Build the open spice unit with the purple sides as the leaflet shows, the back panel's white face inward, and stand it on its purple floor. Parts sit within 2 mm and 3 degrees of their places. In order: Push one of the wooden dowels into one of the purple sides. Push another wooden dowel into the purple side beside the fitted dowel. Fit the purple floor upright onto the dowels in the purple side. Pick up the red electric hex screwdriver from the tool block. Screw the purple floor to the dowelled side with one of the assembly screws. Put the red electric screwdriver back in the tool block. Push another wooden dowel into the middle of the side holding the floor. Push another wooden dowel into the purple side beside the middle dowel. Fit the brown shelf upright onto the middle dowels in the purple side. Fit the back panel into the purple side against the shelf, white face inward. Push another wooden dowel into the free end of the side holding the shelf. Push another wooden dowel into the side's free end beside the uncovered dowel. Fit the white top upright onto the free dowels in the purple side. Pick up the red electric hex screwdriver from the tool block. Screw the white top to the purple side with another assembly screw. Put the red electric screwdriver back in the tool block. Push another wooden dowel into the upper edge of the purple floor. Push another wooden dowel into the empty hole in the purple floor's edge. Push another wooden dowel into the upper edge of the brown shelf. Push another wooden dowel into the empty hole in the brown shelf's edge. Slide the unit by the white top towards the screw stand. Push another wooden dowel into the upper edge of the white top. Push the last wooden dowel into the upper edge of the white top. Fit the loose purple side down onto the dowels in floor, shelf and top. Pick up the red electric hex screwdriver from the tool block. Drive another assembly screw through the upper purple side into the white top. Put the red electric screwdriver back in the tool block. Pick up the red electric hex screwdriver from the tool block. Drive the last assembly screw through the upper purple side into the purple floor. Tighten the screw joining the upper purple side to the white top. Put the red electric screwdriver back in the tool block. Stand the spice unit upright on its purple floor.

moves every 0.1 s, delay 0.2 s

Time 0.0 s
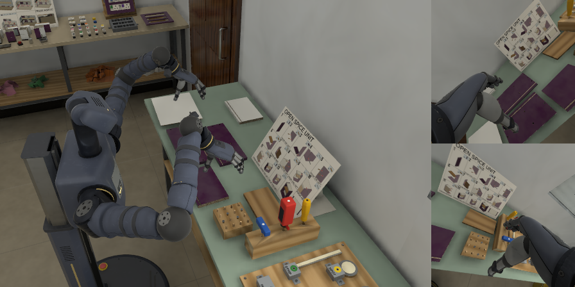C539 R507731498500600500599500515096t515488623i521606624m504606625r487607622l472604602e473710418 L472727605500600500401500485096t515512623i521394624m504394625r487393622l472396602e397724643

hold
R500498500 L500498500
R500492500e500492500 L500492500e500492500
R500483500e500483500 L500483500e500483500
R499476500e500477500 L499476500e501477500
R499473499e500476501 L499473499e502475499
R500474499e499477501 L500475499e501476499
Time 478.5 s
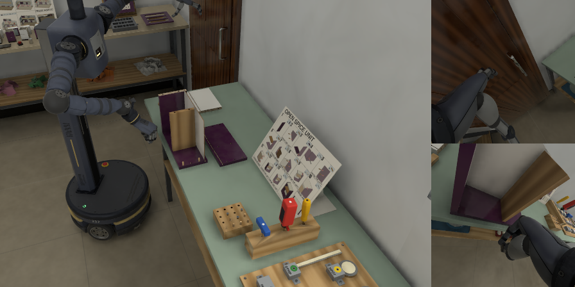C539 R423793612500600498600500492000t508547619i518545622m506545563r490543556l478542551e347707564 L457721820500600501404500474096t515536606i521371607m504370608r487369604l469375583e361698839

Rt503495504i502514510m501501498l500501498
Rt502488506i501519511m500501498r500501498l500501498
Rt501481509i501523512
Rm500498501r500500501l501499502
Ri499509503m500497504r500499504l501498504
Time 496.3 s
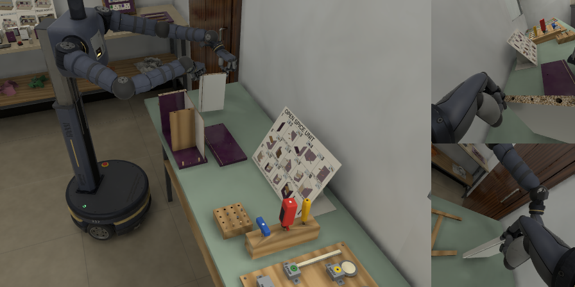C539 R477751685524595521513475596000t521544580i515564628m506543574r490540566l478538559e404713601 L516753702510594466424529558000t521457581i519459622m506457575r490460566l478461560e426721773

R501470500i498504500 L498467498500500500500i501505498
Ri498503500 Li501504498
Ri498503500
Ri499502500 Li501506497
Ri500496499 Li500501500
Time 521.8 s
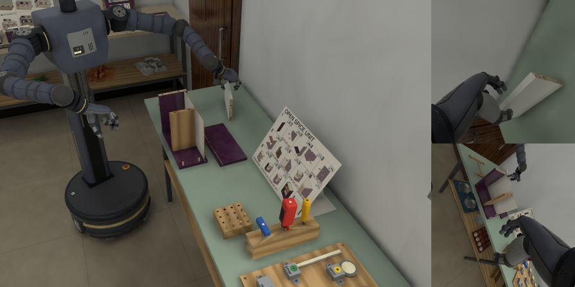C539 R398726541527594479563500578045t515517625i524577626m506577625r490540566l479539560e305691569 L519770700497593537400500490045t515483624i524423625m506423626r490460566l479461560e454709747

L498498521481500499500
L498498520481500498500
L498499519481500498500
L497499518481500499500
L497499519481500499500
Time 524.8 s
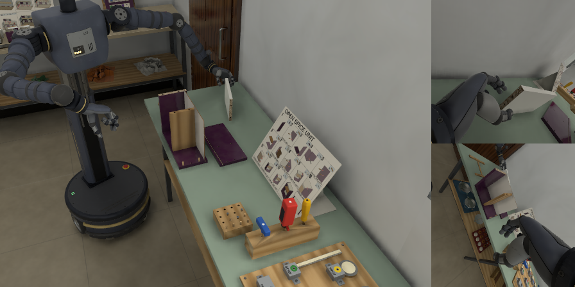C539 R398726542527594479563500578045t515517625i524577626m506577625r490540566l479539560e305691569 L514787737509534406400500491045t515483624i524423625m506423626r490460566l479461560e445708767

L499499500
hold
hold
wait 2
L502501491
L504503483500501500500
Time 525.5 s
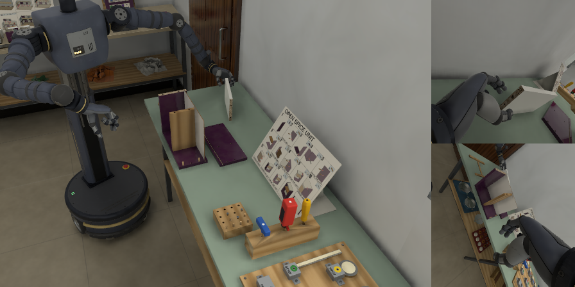C539 R398725541527594479563500578045t515517625i524577626m506577625r490540566l479539560e305691569 L514787737509534406400500490045t515483624i524423625m506423626r490460566l479461560e445708767

L503505480
L502506482
L502506482
L501506483
L501504489
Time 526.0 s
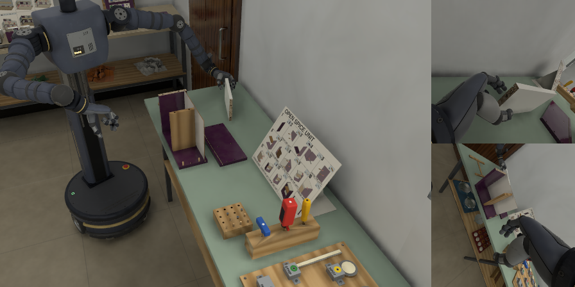C539 R398726541527594479563500578045t515517625i524577626m506577625r490540566l479539560e305691569 L516789729508534406400500491045t515483624i524423625m506423626r490460566l479461560e446709765

hold
hold
Lt500496501i500504500m500505500
Li500505500
Lt500496500i500505500m500506500
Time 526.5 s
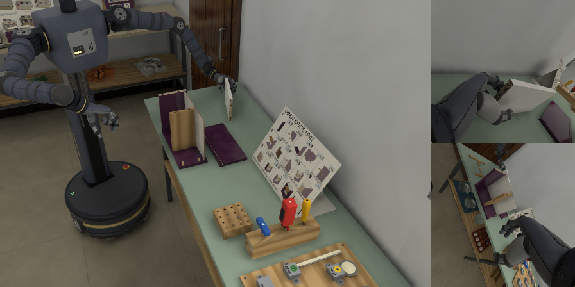C539 R398726541527594479563500578045t515517625i524577626m506577625r490540566l479539560e305691569 L516790725508534406400500491045t515483624i524423625m506423626r490460566l479461560e446711763

Lt500495500i500505500m500506500
Lt500495500i500505500m500506500
Li500505500m500506500
Lt500496500i500505500m500506500
Lt500495500i500505500m500506500
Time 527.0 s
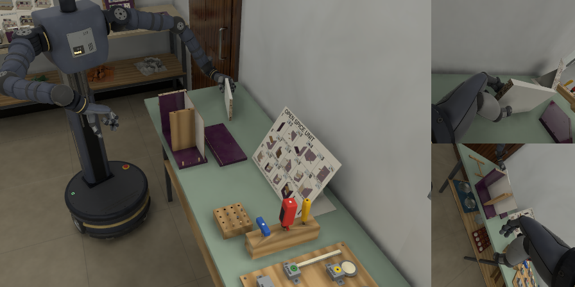C539 R398726541527594479563500578045t515517625i524577626m506577625r490540566l479539560e305691569 L516790725508534406400500491029t515476625i524431625m506433626r490460566l479461560e446711763

Lt500495500i500505500m500506500
Lt500495500i500505500m500506500
Lt500495500i500505500m500506500
Lt500495500i500505500m500501499
Lt500500499i500505500
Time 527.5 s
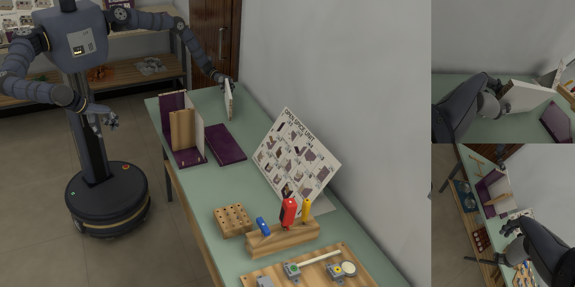C539 R398726541527594479563500578045t515517625i524577626m506577625r490540566l479539560e305691569 L516790725508534406400500491015t515470625i524439625m507441626r490460566l479461560e446711763

L499500500t500497499i500502500m500503499
Lt502478492i498509496m499513495r500500499l500500499
Lt505459481i496517492m498520490r500500497l501500497
L500498500501500500500t508449468i495524487m498526484
L501486499508500500500t508450469m497526484r500500497l501499497
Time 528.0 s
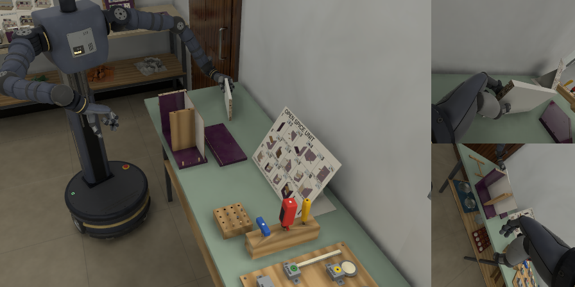C539 R398726541527594479563500578045t515517625i524577626m506577625r490540566l479539560e305691569 L516790725508534406400500491011t515469624i524443625m507443626r490460565l479461559e446711763

L501474498515500501500i495524487r500500497l501499497
L499467497518500501500i496525487
L498466495519500501500r500500497l500500498
L499468494519500502500
L500471494519500502500t507452469r500499497l500500498
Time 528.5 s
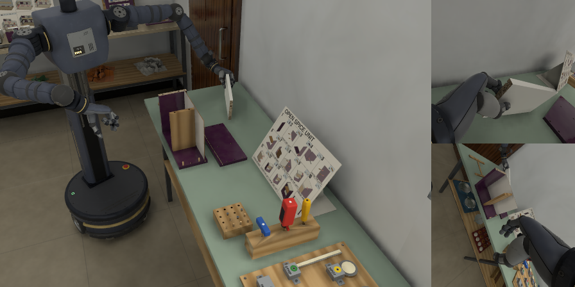C539 R398726541527594479563500578045t515517625i524577626m506577625r490540566l479539560e305691569 L516781724508554416400500491009t515467624i524443625m506443626r490460561l479460554e444697772

L501475494518501501500
Re500500501 L501479493516501501500e487496513
Re500500501 L500481491516500502500t507452470r499499498l500499499e490502510
L499481489517500502500
L500481489518500501500
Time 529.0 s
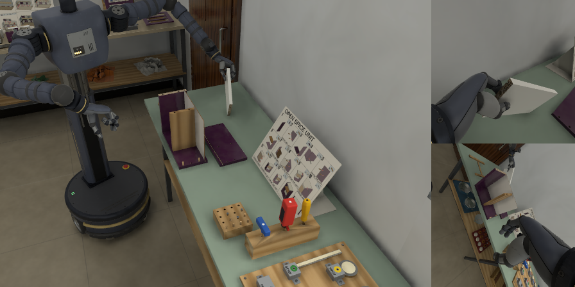C539 R398726541527594479563500578045t515517625i524577626m506577625r490540566l479539560e305691569 L517769721506578438400500491009t515467624i524443625m506443626r491459558l479460552e435687784

L500483488519500501500
L501484487519500501500r500498499l500499499
L501484487519500502500
L501484486519500502500
L501485486519500502500
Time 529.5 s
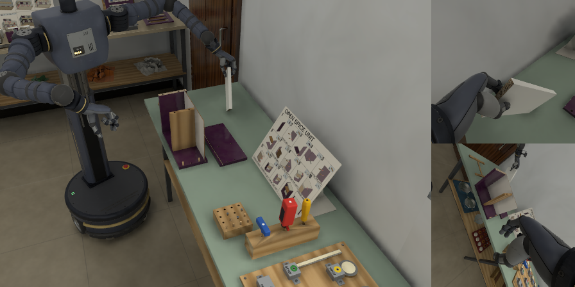C539 R398726541527594479563500578045t515517625i524577626m506577625r490540566l479539560e305691569 L517760716503595468400500491009t515467624i524443625m506443626r490457556l478459551e435688783

L500487485519500502500
L500490484519500501500
L501492483518500501500e521501470
L501495483518500501500e521500466
L501498484519500501500e519501464
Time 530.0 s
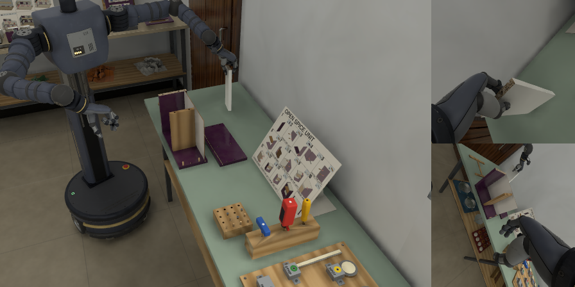C539 R398725542527594479563500578045t515517625i524577626m506577625r490540566l479539560e305691569 L518754709500600503400500491009t515467624i524443625m506443626r490457556l478458551e445689772

L500500484519500502500e518501462
L499501486515497502500e514503465
L497501489507490501500e510504472
L495502492502485500500e507501478
L495501493500484500500
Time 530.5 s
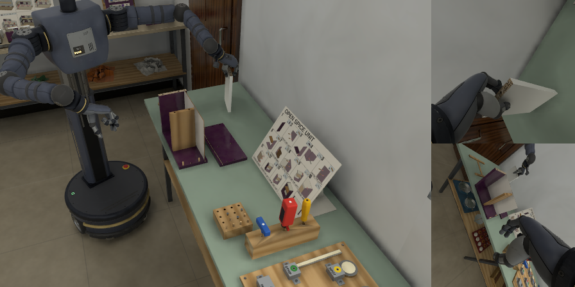C539 R398726541527594479563500578045t515517625i524577626m506577625r490540566l479539560e305691569 L518754702495594533401500487009t515467624i524443625m506443626r490457556l478458551e454690753

L495501493500484500500
L495501493500484500500
L495501492500484500500
L495501492500484500500e504500478
L494501492500484500500
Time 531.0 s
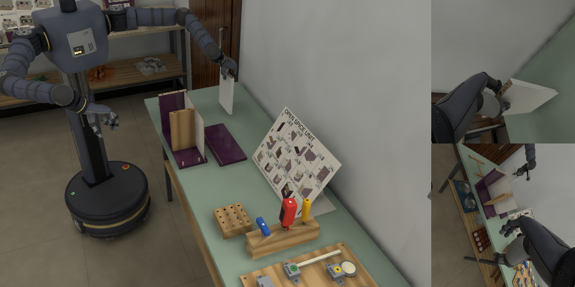C539 R398725542527594479563500578045t515517625i524577626m506577625r490540566l479539560e305691569 L515755699487594531408500461009t515467624i524443625m506443626r490457556l478458551e458691742

L495500493500484500500
L495501493500484500500
L495501493501485500500
L494501493501485500500
L495501493500484500500
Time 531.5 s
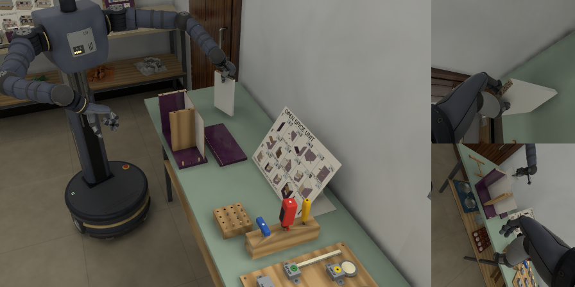C539 R398726541527594479563500578045t515517625i524577626m506577625r490540566l479539560e305691569 L512756694477594525426500433009t515467624i524443625m506443626r490457556l478458551e459693731

L495501493500484500500
L495501493500484500500
L495500495500488500500
L497499498500494500500
L499499500
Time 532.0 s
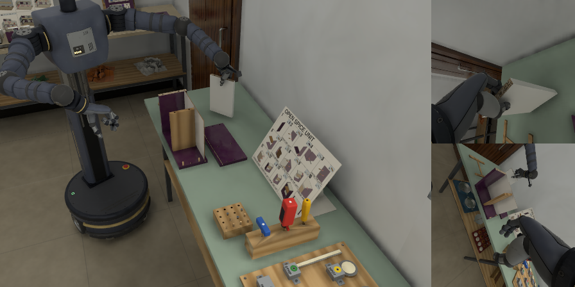C539 R398726541527594479563500578045t515517625i524577626m506577625r490540566l479539560e305690569 L510758690471594518446500416009t515467624i524443625m506443626r490457556l478458551e459695721

hold
hold
hold
hold
hold
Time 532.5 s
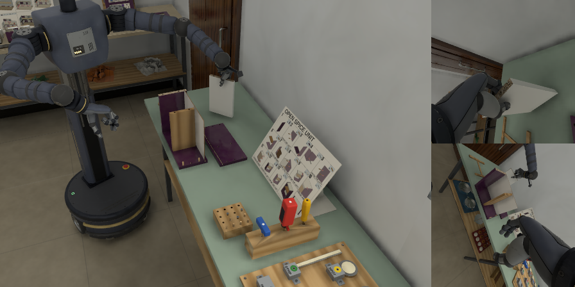C539 R398725542527594479563500578045t515517625i524577626m506577625r490540566l479539560e305690569 L509758690470594517450500413009t515467624i524443625m506443626r490457556l478458551e459696719

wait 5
L499498500
hold
hold
L500498500
L500499500
L500502498501501500500
L499506498502501500500
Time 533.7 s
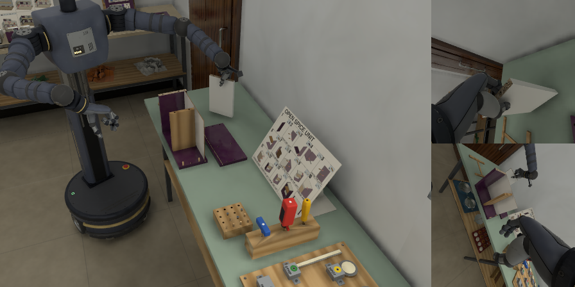C539 R398726541527594479563500578045t515517625i524577626m506577625r490540566l479539560e305690569 L509758690470594517450500413009t515467624i524443625m506443626r490457556l478458551e459696720

L499507498502501500500t506453471i495526486m498527483
L500506499
L500504500
L500502501
L499500500
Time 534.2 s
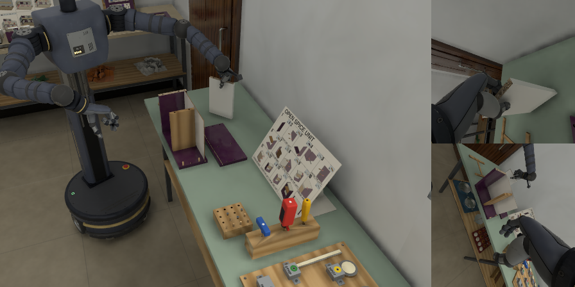C539 R398726541527594479563500578045t515517625i524577626m506577625r490540566l479539560e305690569 L509761689471594519449502414009t515467624i523442625m506443626r490457556l478458551e459697717

L499500500
hold
hold
hold
hold
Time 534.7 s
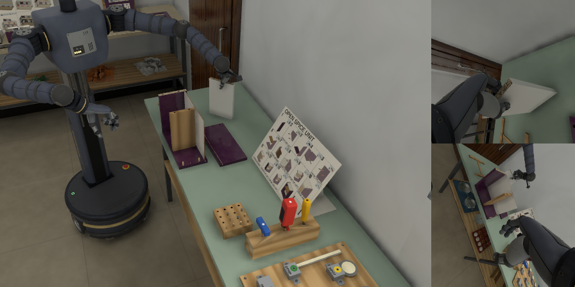C539 R398726541527594479563500578045t515517625i524577626m506577625r490540566l479539560e305690569 L509762689471594519449502414009t515467624i523442625m506443626r490457556l478458551e459698717

L500500500t502473489i498514494m499514493
Lt499500500i500501500m500501500
Lt500501500i500499500m500499500
Lt500502500i500497500m501497500
Lt500502499i500496499m500496499
Lt500506499i500492499m500491499r500501502l500501501
Lt500513500i500484500m500484499r500504504l501502505
Lt500513501i501486501m500485500r500501505l500501504
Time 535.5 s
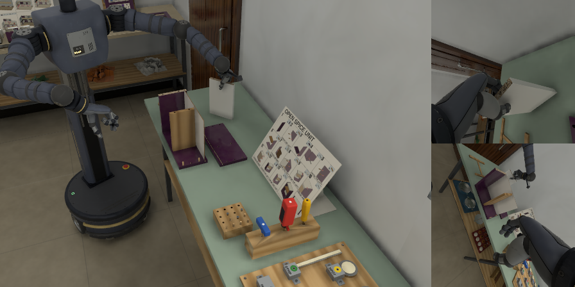C539 R398726541527594479563500578045t515517625i524577626m506577625r490540566l479539560e305691569 L509762689471594519449502414017t515470624i523438625m506439626r490457556l478458551e459698717

Lt500508501r500501503l501502504
Lt500503500m500497500r500499504l501501504
Ll501501504
Lr500499503
L501494499r500500502
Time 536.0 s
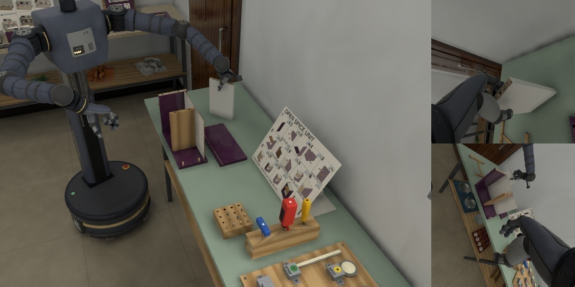C539 R398726541527594479563500578045t515517625i524577626m506577625r490540566l479539560e305691569 L509762689471594519449502414045t515483625i524423626m506423625r490459561l479461556e458698717

L504484497l500500501
L507477495r500501501e501487491
L508475494r500501501
L508474494501500501500
L508475495r500501501
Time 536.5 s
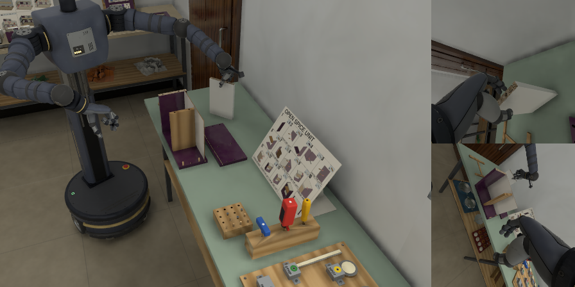C539 R398726542527594479563500578045t515517625i524577626m506577625r490540566l479539560e305691569 L512755688471594519449502414045t515483624i524423626m506423625r490459565l479461559e459695715

L505480496499504500500
L501489499497512499500
L497496503496517499500
L496498504495518499500
L497498503495518499500
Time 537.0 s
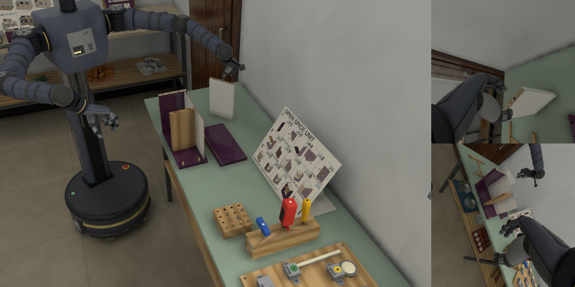C539 R398726541527594479563499578045t515517625i524577626m506577625r490540566l479539560e305691569 L514745685472594521443501418045t515483624i524423626m506423625r490460566l479461559e459690714

L497498501495518499500
L496499501495518499500
L496498502495518499500e498495529
L496498502495518500500e497495528
L496498503495518500500e496498527
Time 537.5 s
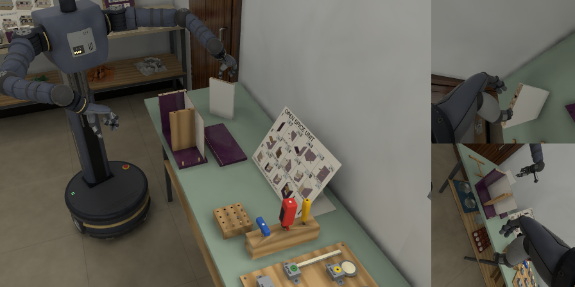C539 R398726541527594479563499578045t515517625i524577626m506577625r490540566l479539560e305691569 L513745687482596520417496445045t515483624i524423626m506423625r490460566l479461559e459689732

L497499503495518499500e496500527
L497498502495518499500
L497498502495518499500
L497498502495518499500
L496498503495518499500
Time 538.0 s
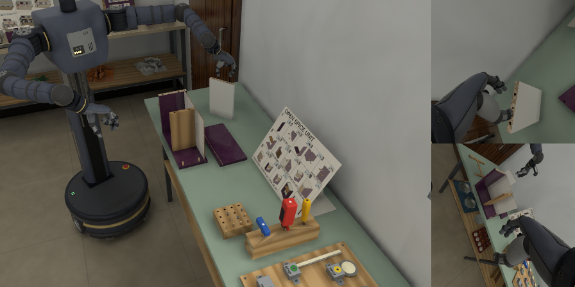C539 R398725541527594479563500578045t515517625i524577626m506577625r490540566l479539560e305691569 L511744688490598516403494477045t515483624i524423626m506423625r490460566l479461559e457687746

L496498503495518499500
L497498503495518499500
L497498502495519500500
L497498502495519500500
L497498502495518499500
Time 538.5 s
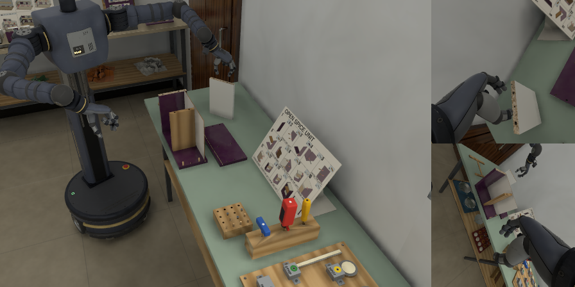C539 R398725541527594479563500578045t515517625i524577626m506577625r490540566l479539560e305691569 L510743689496599510401495511045t515483624i524423626m506423625r490460566l479461559e452688759

L497498503495518499500
L497499503495518499500
L497499503496518498500
L497500502498518497500
L497500501500518497500
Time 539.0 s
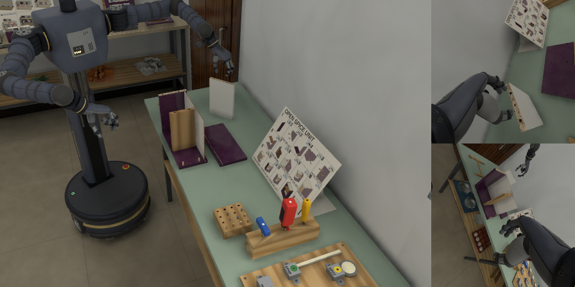C539 R398726541527594479563500578045t515517625i524577626m506577625r490540566l479539560e305691569 L508742690500600502411499545045t515483624i524423626m506423625r490460566l479461559e447688769

L496501501501519496500
L496501502501519496500
L496501502501518496500
L497500502501518496500
L497501502501518496500
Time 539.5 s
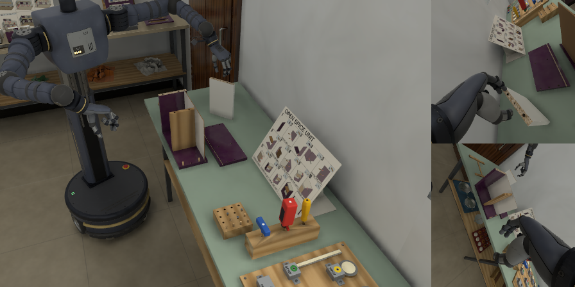C539 R398726541527594479563500578045t515517625i524577626m506577625r490540566l479539560e305691569 L507742690507600501429504570045t515483624i524423626m506423625r490460566l479461559e443688774

L497501502501518495500
L496501501501519495500
L496501502501519496500
L496501502502519496500
L497501502502518496500
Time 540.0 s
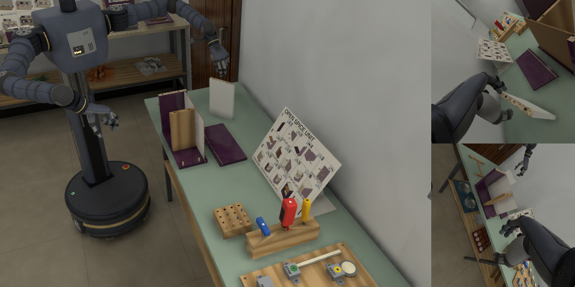C539 R398726541527594479563500578045t515517625i524577626m506577625r490540566l479539560e305691569 L505743691515599500457507590045t515483624i524423626m506423625r490460566l479461559e441688776

L497501502501518496500
L497501502501519495500
L496501502501519495500
L496501502501519496500
L497501502501519496500
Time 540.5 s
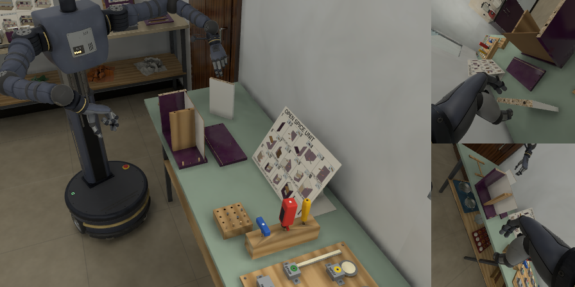C539 R398726541527594479563500578045t515517625i524577626m506577625r490540566l479539560e305691569 L504743692523597495494506600045t515483624i524423626m506423625r490460566l479461559e441688777

L497501503502518495500
L497501502502518495500
L497501502501519496500
L497501502501519496500
L499506501501515496500
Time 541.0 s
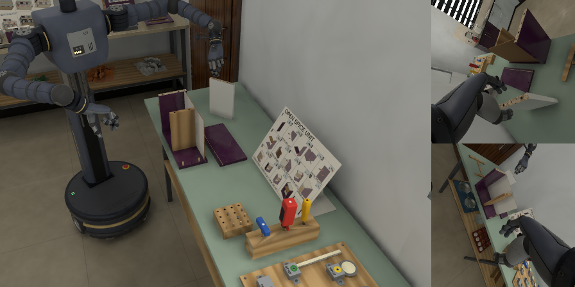C539 R398725541527594479563500578045t515517625i524577626m506577625r490540566l479539560e305691569 L502744693528595489529503596045t515483624i524423626m506423625r490460566l479461559e442688775

L502514499501510498500
L503516498501505499500
L503509499
hold
L499499500500500500500
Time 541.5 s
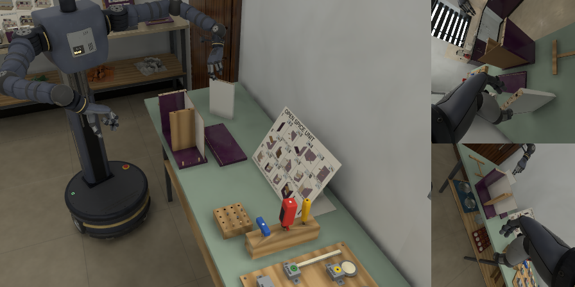C539 R398726541527594479563500578045t515517625i524577626m506577625r490540566l479539560e305691569 L503749693530594484548500588045t515483624i524423626m506423625r490460566l479461559e445689772

L499499500
hold
hold
hold
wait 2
L503508498499501500500
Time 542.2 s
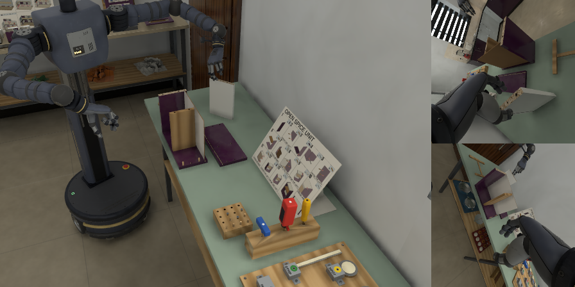C539 R398726541527594479563500578045t515517625i524577626m506577625r490540566l479539560e305691569 L503749693530594484548500588045t515483624i524423626m506423625r490460566l479461559e445689771

L507517495499502500500
L508521494500502500500
L507520495
L506519497
L505517497
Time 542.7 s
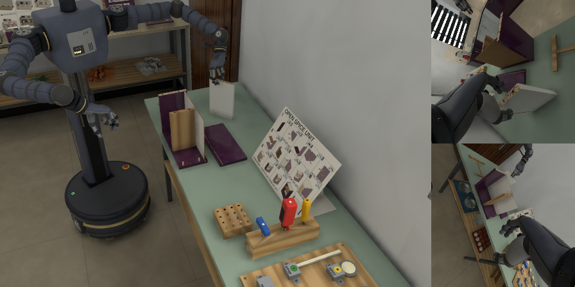C539 R398726541527594479563500578045t515517625i524577626m506577625r490540566l479539560e305691569 L505756691529594483550500587045t515483624i524423626m506423625r490460566l479461559e447690768

L503511499
hold
hold
Lt500496500i500505500m501504500
Lt500495500i500506500m501505500
Li500506500m500505500
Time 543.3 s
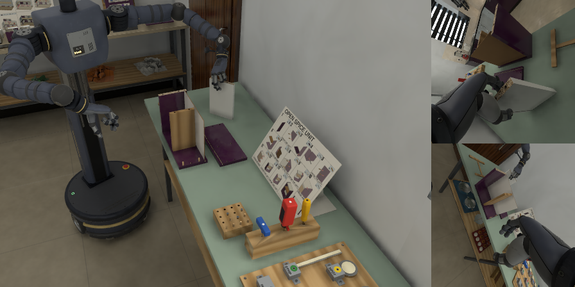C539 R398726541527594479563500578045t515517625i524577626m506577625r490540566l479539560e305691569 L507762690530594483550500587045t515483624i524423626m506423625r490460566l479461559e449693764

Lt500496500i500506500m500505500
Lt500496500i500506500m500505500
Li500506500m500505500
Lt500496500i500506500m500505500
Lt500496500i500506500m500505500
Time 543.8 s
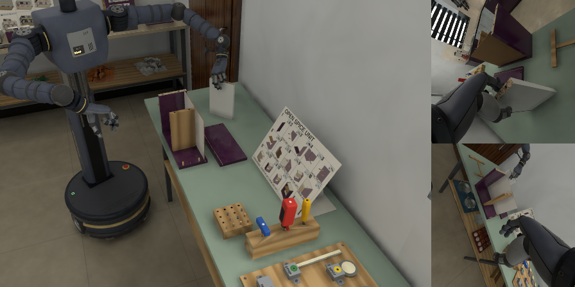C539 R398726541527594479563500578045t515517625i524577626m506577625r490540566l479539560e305691569 L507762690530594483550500587031t515477624i524432626m506431625r490460566l479461559e449693764

Lt500496500i500506500m500505500
Lt500496500i500506500m500505500
Lt500496500i500506500m500505500
Lt500495500i500507499m500505500
Lt500501500i500501499m500505500
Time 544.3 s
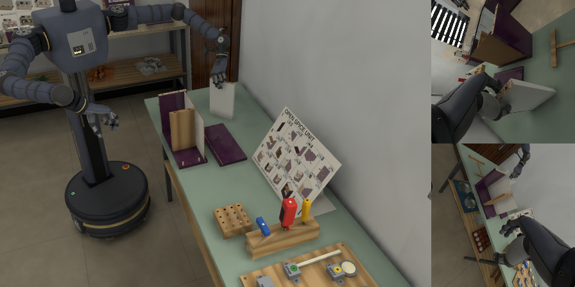C539 R398726541527594479563500578045t515517625i524577626m506577625r490540566l479539560e305691569 L507761690530594483550500587018t515472624i524440626m506438625r490460566l479461559e449693764

Lm500505500
Lt500500499m500505500
L499500500t502477493i498511496m499508496r500500499l500500499
Lt505458481i496520491m498515490r500500497l501500497
Lt508447469i494526487m498522484
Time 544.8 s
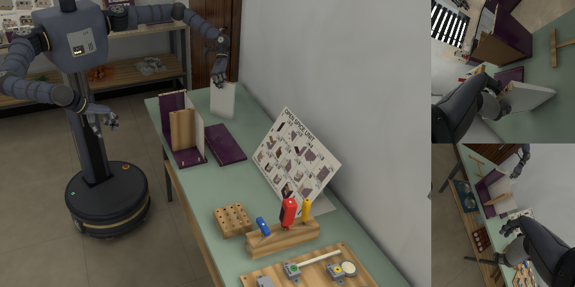C539 R398726541527594479563500578045t515517625i524577626m506577625r490540566l479539560e305691569 L507761690530594483550500587015t514473625i524443625m507445626r490460566l479461559e449693764

L500499500t509450470i495527486r500500497
L500496500r500500497l501500497
L500493500
L500488500t507451470r500500497
L499483500m498523484r500500497l500500498
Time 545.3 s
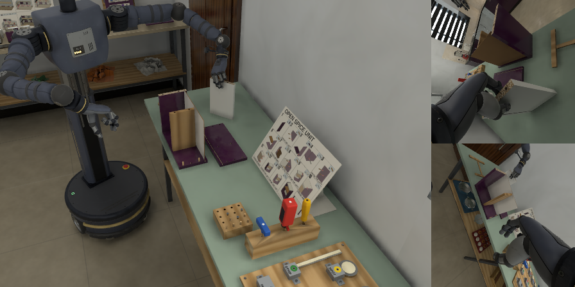C539 R398726541527594479563500578045t515517625i524577626m506577625r490540566l479539560e305691569 L507761690529594483550500587009t515469624i524445625m506445625r490460562l479461556e449692764

L499478500
L499474500
L499467500r499499498l500499499
L500460500
L500456500
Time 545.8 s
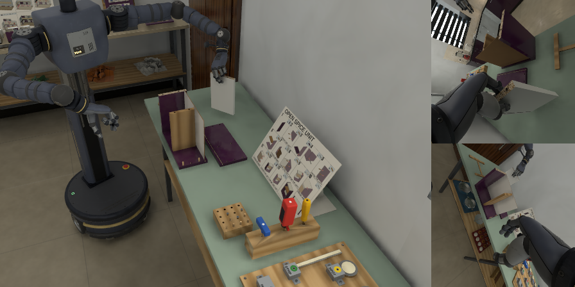C539 R398726541527594479563500578045t515517625i524577626m506577625r490540566l479539560e305691569 L507752690530594483550500587009t514469624i524445625m506444625r491461559l479461553e448691766

L499456500m498524484r500499499l500499499
L498456500
L499459500
L499474500t509451470r500498499l500499499
hold
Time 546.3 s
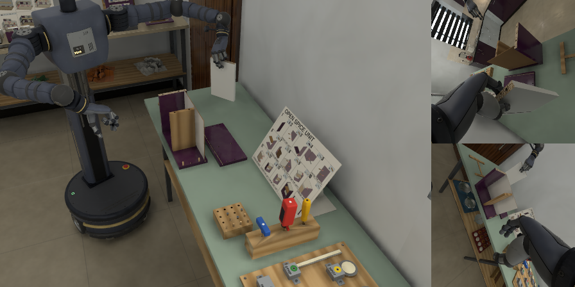C539 R398726541527594479563500578045t515517625i524577626m506577625r490540566l479539560e305691569 L507730690530594483550500587009t514469624i524445625m506444625r490459557l478459552e448688767

hold
hold
hold
L499498499
L496491492500502500500
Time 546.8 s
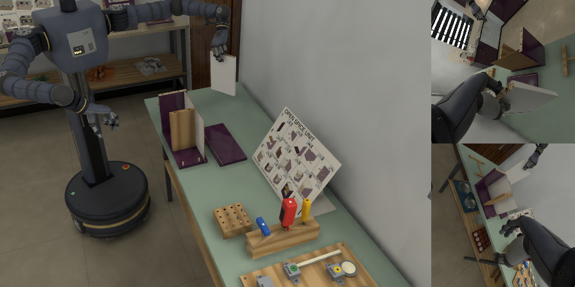C539 R398726541527594479563500578045t515517625i524577626m506577625r490540566l479539560e305691569 L507724690529594483550500587009t514469624i524445625m506444625r490457556l478458551e448687767

L487475476499506501500
L474454457498511501500e512490475
L461436445498515501500
L452428445500516500500
L450433456501515499500
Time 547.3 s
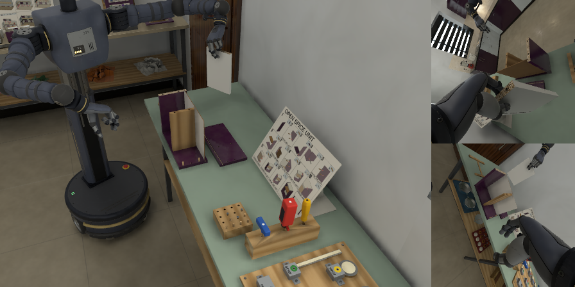C539 R398725542527594479563500578045t515517625i524577626m506577625r490540566l479539560e305690569 L500711677526594478559503580009t514469624i524445625m506444625r490457556l478458551e451685761

L458447471501512498500
L474468486501507499500
L490486496
hold
hold
